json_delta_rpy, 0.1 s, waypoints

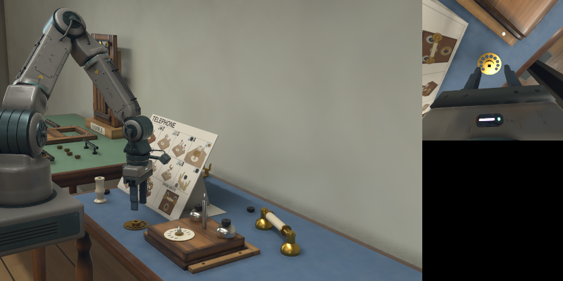R 404 42 78, -1 -1 -100, -78 -62 1, 52. Base. Camera -277 -1235 606, 58 78 -23, 81 -59 2

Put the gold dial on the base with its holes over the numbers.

{"arm": {"position": {"x": 4.7, "y": 13.2, "z": -26.1}, "rotation": {"roll": 0.5, "pitch": -0.1, "yaw": 1.5}}}
